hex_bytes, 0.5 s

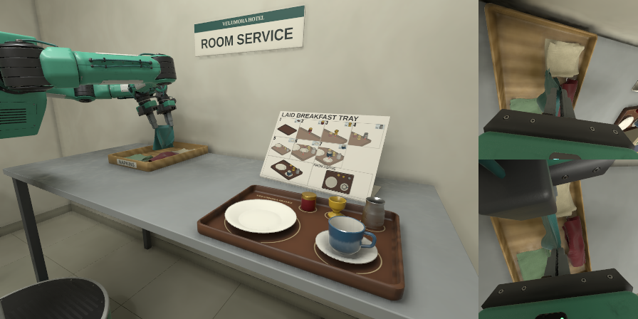R -437 160 1294, 34 94 -2, 82 -30 -49, 2. L -383 163 1386, 24 95 -20, 82 -31 -48, 9. Base. Camera 335, 0 25 97, 100 0 0

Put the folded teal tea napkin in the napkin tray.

7D78419397B980C7F8FEF8128429437D07EB7FEF60800800800
